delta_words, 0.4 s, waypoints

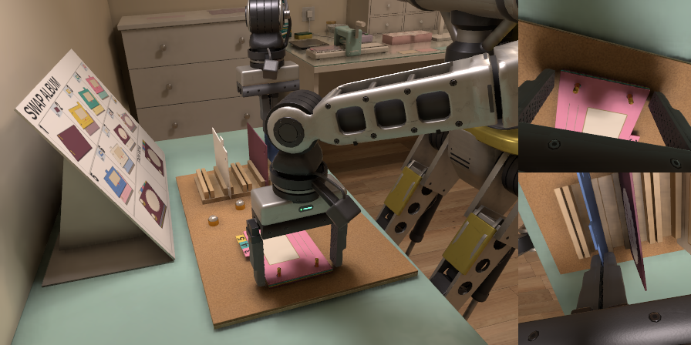R 6 291 770, 0 100 0, -96 0 -29, 1. L 35 371 445, 0 100 1, -95 0 -30, 102. Base. Camera 404, -2 45 89, 100 5 0

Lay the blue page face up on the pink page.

R left 1 up 114 near 13 tipnear 1 cw 3 tipright 3 close 1 L up 73 away 20 tipaway 2 cw 11 tipleft 16 B500500500
